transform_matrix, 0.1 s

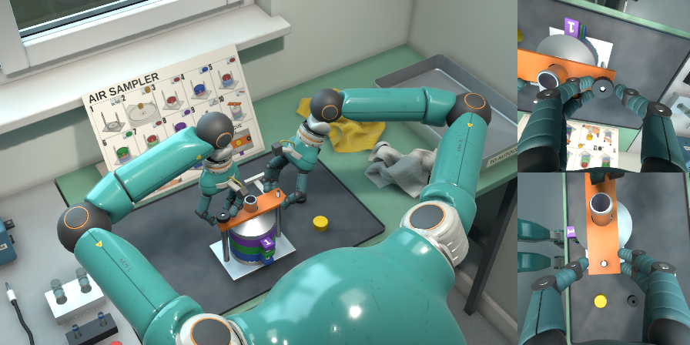R 426 -124 157, 0 50 -86, 100 -1 0, 41, tips 0 -29 145, 12 28 146, -12 29 146. L 429 19 174, 0 0 -100, -17 98 0, 29, tips 0 24 146, 12 -22 147, -12 -21 146. Base. Camera -433 431 1222, 62 -36 -70, -52 -85 -1
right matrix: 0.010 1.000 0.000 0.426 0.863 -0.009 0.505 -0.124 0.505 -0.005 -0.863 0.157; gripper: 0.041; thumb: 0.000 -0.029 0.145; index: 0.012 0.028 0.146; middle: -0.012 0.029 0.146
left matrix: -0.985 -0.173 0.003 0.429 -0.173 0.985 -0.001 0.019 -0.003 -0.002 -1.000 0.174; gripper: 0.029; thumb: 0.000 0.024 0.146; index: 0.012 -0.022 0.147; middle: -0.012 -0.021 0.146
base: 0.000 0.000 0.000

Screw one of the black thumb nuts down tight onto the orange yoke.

right matrix: 0.011 1.000 -0.001 0.426 0.864 -0.009 0.504 -0.123 0.504 -0.006 -0.864 0.156; gripper: 0.026; thumb: 0.000 -0.021 0.143; index: 0.012 0.022 0.145; middle: -0.012 0.022 0.145
left matrix: -0.981 -0.192 0.003 0.429 -0.192 0.981 -0.001 0.019 -0.003 -0.001 -1.000 0.174; gripper: 0.035; thumb: 0.000 0.027 0.146; index: 0.012 -0.024 0.146; middle: -0.012 -0.024 0.146
